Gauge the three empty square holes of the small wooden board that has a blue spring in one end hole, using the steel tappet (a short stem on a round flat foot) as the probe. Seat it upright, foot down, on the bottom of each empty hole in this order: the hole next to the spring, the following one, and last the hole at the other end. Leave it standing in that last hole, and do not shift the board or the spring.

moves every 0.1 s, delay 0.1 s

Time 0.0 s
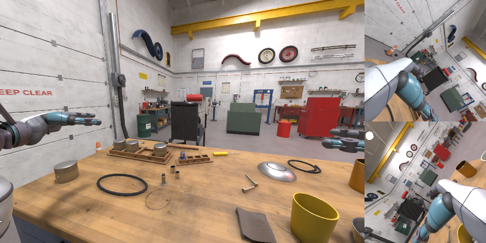C511 R595523320442503581581505558119t521486652i530630654m506630655e635622215 L414517362574508567567499426119t521513652i530370654m506370654e377625283

hold
Ri499500500m500498500
Ri497500500m500476498 L500500500
Ri494500500m501446482
Ri493500499m502434454
Rm502453449
Rm502480464
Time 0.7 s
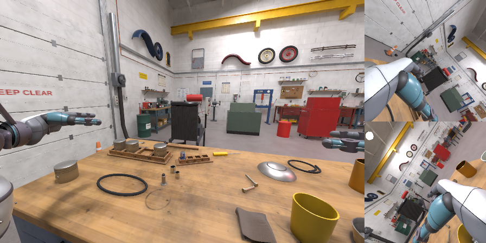C511 R595523320442503581581505558089t521486652i523627654m507564622e635622215 L414517362574508567567499426119t521513652i530370654m506370654e377626283

hold
Rm500498492
Rm500500494
Re506495493
Re516486482
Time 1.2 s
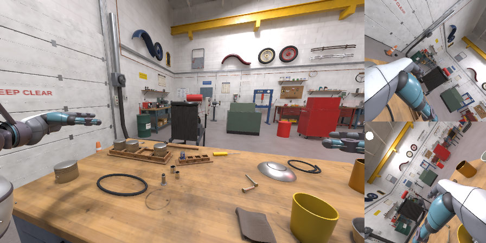C511 R595523320442503581581505558083t521486652i522625654m508554593e635622215 L414517362574508567567499426119t521513652i530370654m506370654e377626283

Re522479474
Re522475472
R500500500e521474472
Re520473473
R500500500e519472474
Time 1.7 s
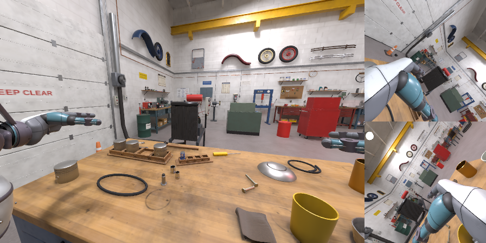C511 R595523320442503581581506558083t521486652i522625654m508554593e645612203 L414517362574508567567499426119t521513652i530370654m506370654e377626283

Re518471474
Re517470475
R500499500e516469476
Re514468477
Re513467477
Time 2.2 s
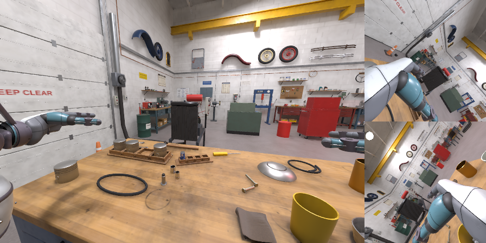C511 R595523320442503581581506558083t521486652i522625654m508554593e654596190 L414517362574508567567499426119t521513652i530370654m506370654e377626283

Re511467479
Re509469482
Re505480489
hold
hold
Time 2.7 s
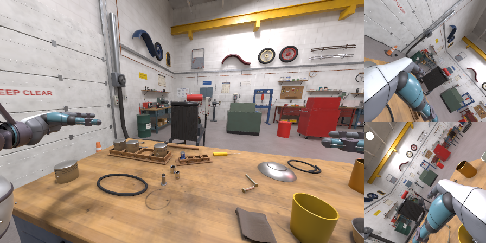C511 R595523320442503581581506558083t521486652i522625654m508554593e659581181 L414517362574508567567499426119t521513652i530370654m506370654e377626283

R492501506501497495500t500501501i499498501
R484502513501494491500t500505501i499494500
R476502520501491486500t500508501i500491500
R470503525502489483500t500511501i500491500
R463504531502487479500t500512501i500491500e495517553
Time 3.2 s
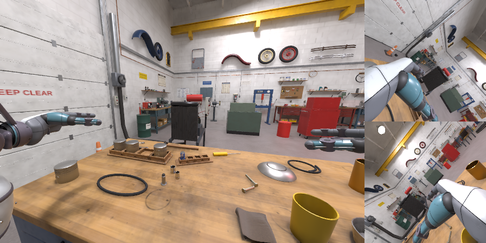C511 R587525326435512576575493565074t521492653i521617654m508554593e660579186 L414517362574508567567499426119t521513652i530370654m506370654e377626283

R458505535502485477500i500490500e488527567
R454506538503483475500t500505499i500489500e487516567
R452505539503482474500t500506499i500489500e489497563
R451504537503483473500t500509499i500489500e490485561
R450504536503483473500t500510500i500495500
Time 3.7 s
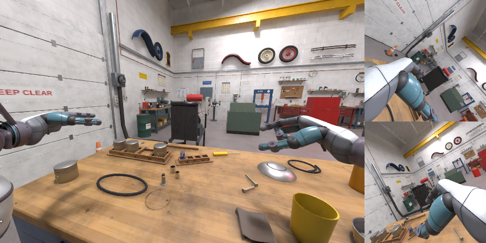C511 R564529344427539557544463582051t522506653i521601655m508554593e656585217 L414517362574509567568499426119t521513652i530370654m506370654e377626283

R449507535503483474500t500510500i500495500
R449509535503483474500t500511500
R447511532503483474500t500507500i501491499m500500499
R446512528503483474500t500499500i500499500m500500501
R444515525503483474500t500499500m500500501e470474555
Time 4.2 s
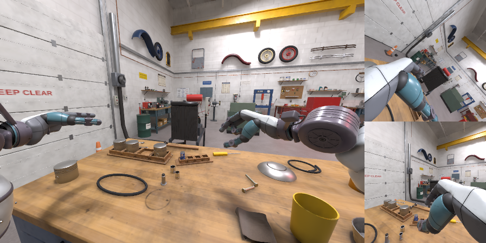C511 R538535360438569538496449586032t522520653i522591654m508554592e647575249 L414517362574509567568499426119t521513652i530370654m506370654e377625283

R444518523503483473500t500503500i500499500e467473553
R444521520503483473500t500504500i500501500e465471550
R444524516503483474500
R444527515503483474500
R446529515503484474500
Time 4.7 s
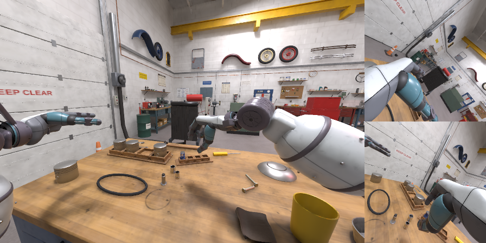C511 R511547370466590527448458574031t522522653i522593654m508554593e630561275 L414517362574508567568499426119t521513652i530370654m506370654e377625283

R450531515503484475500
R455531514503485476500e454478534
R461529512502487479500e458480528
R467526511502489482500
R474524510502490485500
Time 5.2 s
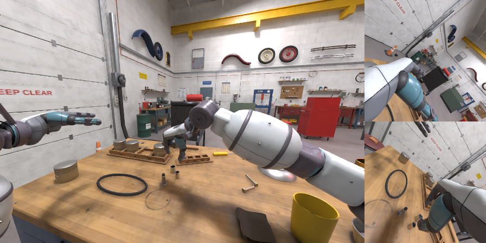C511 R489563378499597526418484555032t522522653i522594655m508554593e606550294 L414517362574508567568499426119t521513652i530370654m506370654e377625283

R479521509502491487500e474484513
R485517506501494490500e481484509
R489511504501496493500e486490506
R494507502501497496500
R499501502501499499500
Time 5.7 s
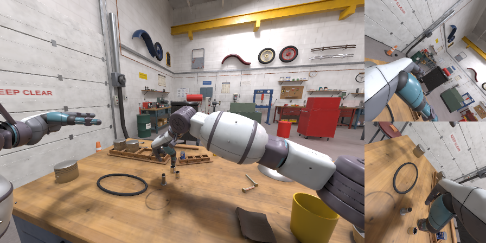C511 R480572381514595529410500543032t522522653i522594655m508554593e593544301 L414517362574508567567499426119t521513652i530370654m506370654e377626283

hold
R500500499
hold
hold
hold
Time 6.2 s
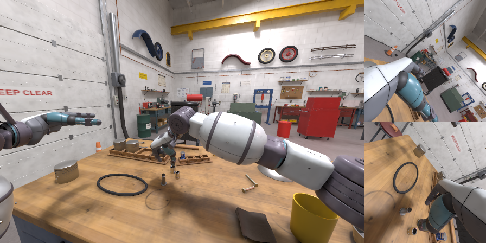C511 R480572382514594530410500543032t522522653i522594655m508554593e593544301 L414517362574508567567499426119t521513652i530370654m506370654e377626283

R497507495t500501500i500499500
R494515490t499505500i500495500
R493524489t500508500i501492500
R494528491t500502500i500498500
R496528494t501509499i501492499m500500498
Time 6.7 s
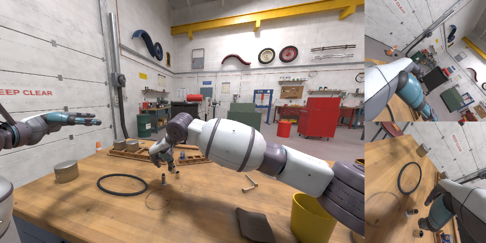C511 R478579378514594530410500543023t521527653i522588655m508554593e593547301 L414517362574508567567499426119t521513652i530370654m506370654e377626283

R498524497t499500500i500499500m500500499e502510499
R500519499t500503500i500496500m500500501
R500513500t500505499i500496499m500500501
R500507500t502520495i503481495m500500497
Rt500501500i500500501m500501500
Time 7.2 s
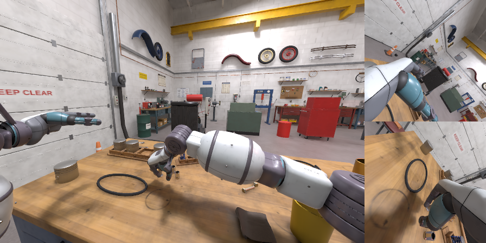C511 R477589377514594530410500543014t522534652i523582654m509554593e594553301 L414517362574508567567499426119t521513652i530370654m506370654e377625283

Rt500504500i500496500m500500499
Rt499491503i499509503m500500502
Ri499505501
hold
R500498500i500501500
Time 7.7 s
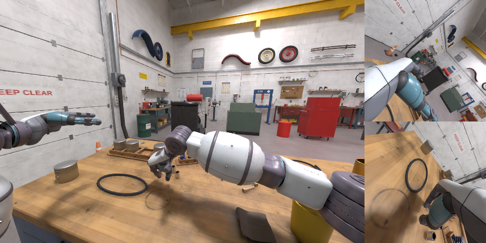C511 R477590377514594530410500543014t521534653i523582655m509554593e594553301 L414517362574508567567499426119t521513652i530370654m506370654e377625283

R500491500t500496500i500503500
R500481501500501500500t500493500i499507500
R498472504500505500500t500490500i498510500
R497468509500509500500t500492500i499508500
R493474519500511500500
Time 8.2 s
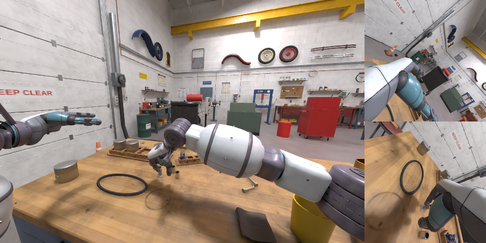C511 R477581378515594529412500547027t521525654i522591655m509554593e593550301 L414517362574508567567499426119t521513652i530370654m506370654e377625283

R492484527500510499500e476482509
R492493529501509499500e475487509
R493496526501508500500e479492507
R494498520501506500500
R496499515501504500500
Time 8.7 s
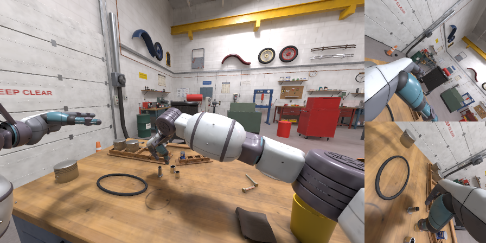C511 R474574391521594526421501561031t521522654i522594655m509554593e582542305 L414517362574508567567499426119t521513652i530370654m506370654e377625283

R498500508501503500500
R499500502501501500500
hold
hold
hold
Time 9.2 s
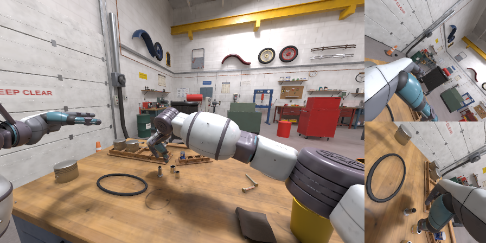C511 R473574393522594526423500564031t521522654i522594655m509554593e578541307 L414517362574508567567499426119t521513652i530370654m506370654e377625283

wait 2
R497507500t500506500i500496500
R494515499t500507500i500494500
R493522499t500507500i500494500
R495524499t500505500i501494500
R498524499t500503499e500510500
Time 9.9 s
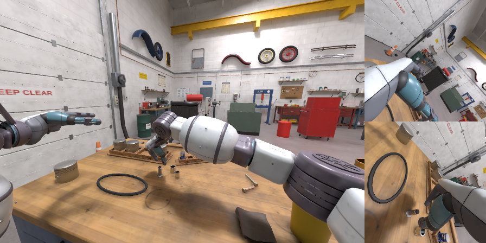C511 R471579393522594526423500564022t521529654i522589655m509554593e577544307 L414517362574508567567499426119t521513652i530370654m506370654e377625283

R499520499t501514497i502485497m500500497
R500515500t500501500i500498500m499500500
R500512500t500509498i501490498m500500499
Rt499495501i499505501m500500502
R500502500
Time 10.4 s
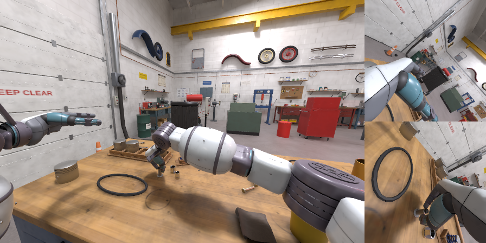C511 R470589393522594526423500564009t522537652i523579654m508554592e577550307 L414518362574508567567499426119t521513652i530370654m506370654e377626283

Rt500494501i499507501
hold
Ri500501500
hold
Rt500502500i500499500
Rt500504500i500496500
hold
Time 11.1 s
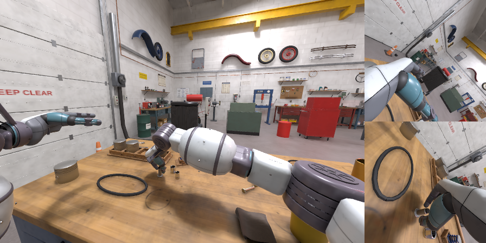C511 R470590393522594526423500564015t521533653i523583655m508554593e577550307 L414518362574508567567499426119t521513652i530370654m506370654e377626283

Rt500504500i500496500
Ri501496500
Rt500503500i501496500
Rt500503500i501496500
Rt500503500i500496500
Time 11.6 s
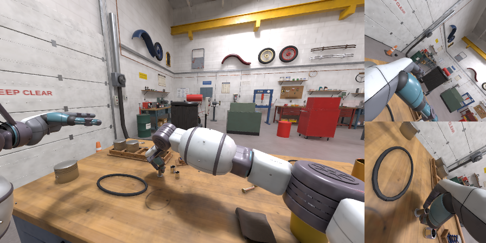C511 R470590393522594526423500564006t522539653i524577655m508554593e577550307 L414518362574508567567499426119t521513652i530370654m506370654e377626283

Rt500501500i500498500
Rt501506498i501493498m500500497
Rt501512497i502489496m500499496
Rt501513496i502488496m500499496
Rt501514496i502487496m500500496
Rm500500496
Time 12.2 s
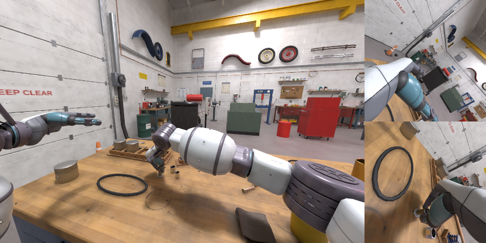C511 R470590393522594526423500564003t521540653i524574654m508554589e577550307 L414518362574508567567499426119t521513652i530370654m506370654e377626283

Rm500500496
Rm500500496
hold
R500498500m500500496
R500491500
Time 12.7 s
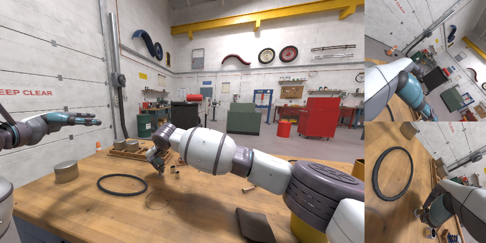C511 R470590393522594526423500564003t521540653i524574655m509554583e577550307 L414518362574508567567499426119t521513652i530370654m506370654e377626283

R501480501500501500500m500501497
R503468503500505500500
R507461506500509500500e495473501
R517461515500514500500t503513496m500501499
R528467525500517500500
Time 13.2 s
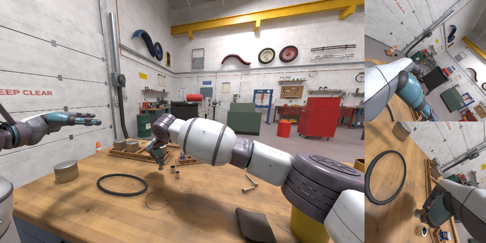C511 R472578394523594524427500569004t521540653i524574655m509555580e576543307 L414517362574508567567499426119t521513652i530370654m506370654e377626283

R536480532500519500500
R541492536500519500500e497490500
R542499537500519500500e495492501
R542501537501519499500e493493501
R539503535501517499500
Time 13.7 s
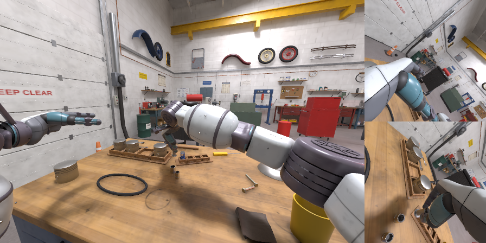C511 R490569410529594515453501589004t522541653i524574655m509556579e574535307 L414517362574508567567499426119t521513652i530370654m506370654e377625283

R536504532501515499500
R531506527501512500500
R525506522501509500500
R519505517501505499500
R514504512
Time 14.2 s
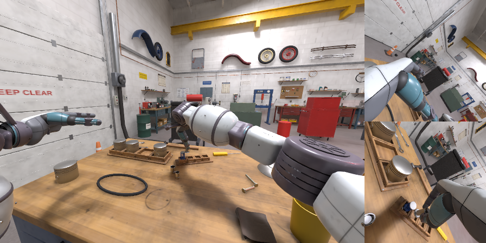C511 R508571425532594507477501597004t522541653i524574655m509556579e569535308 L414517362574508567567499426119t521513652i530370654m506370654e377626283

R508502506
R503501502
hold
hold
hold
R500506501
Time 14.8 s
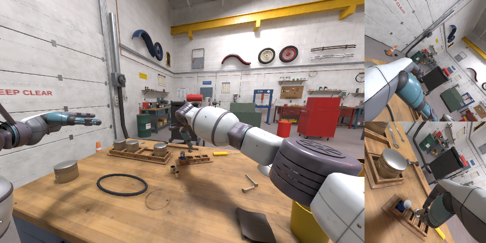C511 R512572428533594507479500598004t522541653i524574655m509556579e568536309 L414517362574508567567499426119t521513652i530370654m506370654e377626283

R500512502e500503500
R500516502
R500515502
R500514500
R500510500
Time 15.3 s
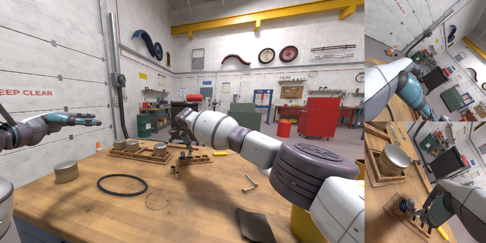C511 R512578429533594507479500598004t522541653i524574655m509556579e568539309 L414518362574508567567499426119t521513652i530370654m506370654e377626283

hold
R500501500
hold
hold
R500500500
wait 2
R500500500
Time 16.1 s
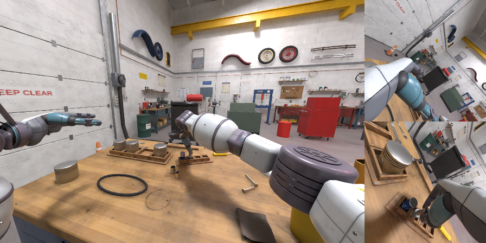C511 R512581429533594507479500598004t522541653i524574655m509556579e569540309 L414518362574508567567499426119t521513652i530370654m506370654e377626283

R501501500
R501503500
R501505499
R500505499
R500505500
R499505500
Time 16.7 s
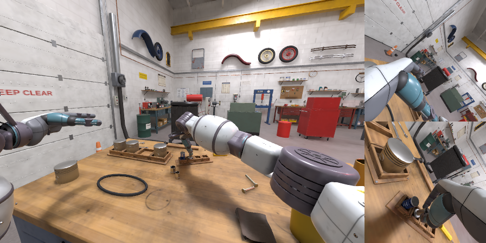C511 R513583429533594507478500598004t522541653i524574655m509556579e569541309 L414518362574508567567499426119t521513652i530370654m506370654e377626283

R499506500
R500506500
R501506500
R500506500
R500506500
